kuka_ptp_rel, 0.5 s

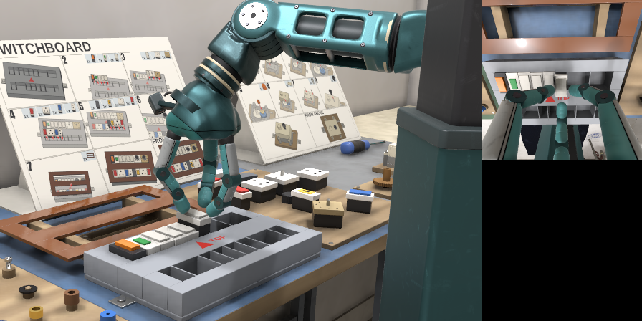R joints -61 -9 101 29 -63 130, 186 286 73, 1 2 -100, 23 -97 -1, 28, tips 0 -22 152, 19 11 152, -19 11 152. Torso joints 843. Base. Camera -674 336 340, 97 -11 -23, -11 -99 4

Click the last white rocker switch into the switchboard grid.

PTP_REL {A1 0.40, A2 1.39, A3 -0.81, A4 -0.04, A5 -1.08, A6 0.17}
GRIP(13.1)
SET_thumb({thumb_x 0.0, thumb_y 6.4, thumb_z 0.0})
SET_index({index_x -6.3, index_y -3.6, index_z 0.1})
SET_middle({middle_x 6.3, middle_y -3.6, middle_z 0.1})
